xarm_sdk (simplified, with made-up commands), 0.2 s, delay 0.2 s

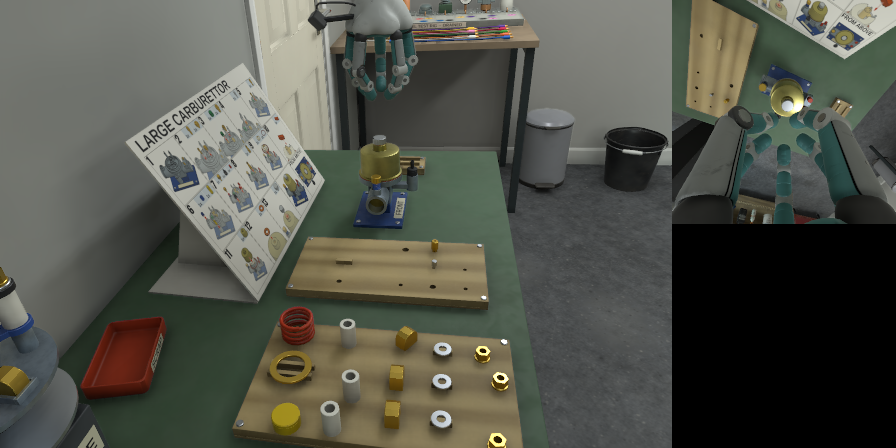R 649 -167 242, 0 0 -100, -23 -97 0, 33, tips 0 -25 147, 23 -7 146, 14 20 147, -14 19 146, -23 -7 147. Base. Camera 298 615 492, 44 -74 -51, -88 -47 -7
arm.set_servo_cartesian([649.2, -167.4, 242.4, 180.0, 0.1, -13.4])
arm.set_gripper_position(176)
arm.move_thumb(0.0, -24.8, 146.7)
arm.move_index(23.3, -7.4, 146.5)
arm.move_middle(14.2, 19.8, 146.5)
arm.move_ring(-14.1, 19.2, 146.5)
arm.move_little(-23.2, -7.3, 146.5)
base.move(0.0, 0.0, 0.0)

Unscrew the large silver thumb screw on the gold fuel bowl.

arm.set_servo_cartesian([654.8, -165.1, 235.9, 179.9, 0.1, -24.4])
arm.set_gripper_position(179)
arm.move_thumb(0.0, -24.7, 146.8)
arm.move_index(23.9, -7.5, 146.7)
arm.move_middle(14.5, 20.4, 146.8)
arm.move_ring(-14.5, 19.6, 146.7)
arm.move_little(-23.9, -7.3, 146.8)
base.move(0.0, -0.1, 0.0)
